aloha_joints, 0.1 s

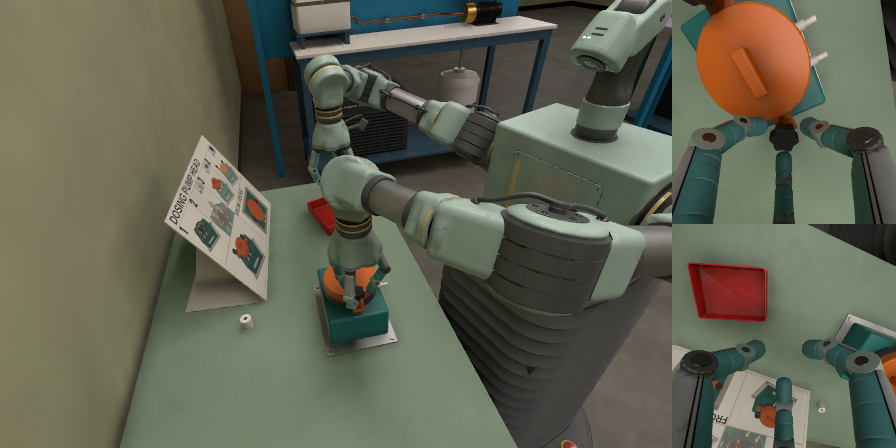R joints 125 79 -98 123 -122 137 112, 329 -400 210, 0 1 -100, 46 89 1, 43, tips 0 -30 146, 25 15 147, -25 15 147. L joints 109 -2 -100 85 -100 98 -139, 446 -103 146, 0 0 -100, -97 23 0, 38, tips 0 27 146, 24 -14 147, -23 -14 147. Torso joints 297. Base. Camera 679 316 669, -35 -72 -60, -88 48 -7
[1.903, -0.039, -1.743, 1.486, -1.742, 1.702, -2.423, 0.27, 0.000, 0.027, 0.146, 0.024, -0.014, 0.147, -0.023, -0.014, 0.147, 2.176, 1.378, -1.714, 2.148, -2.126, 2.394, 1.963, 0.30, 0.000, -0.030, 0.146, 0.025, 0.015, 0.147, -0.025, 0.015, 0.147, 0.297, 0.000, 0.000, 0.000]

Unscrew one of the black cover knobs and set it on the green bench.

[1.907, -0.042, -1.748, 1.482, -1.736, 1.702, -2.494, 0.27, 0.000, 0.026, 0.146, 0.024, -0.014, 0.147, -0.023, -0.014, 0.147, 2.176, 1.378, -1.714, 2.147, -2.126, 2.394, 1.962, 0.30, 0.000, -0.030, 0.146, 0.026, 0.015, 0.147, -0.026, 0.015, 0.147, 0.297, 0.000, 0.000, 0.000]
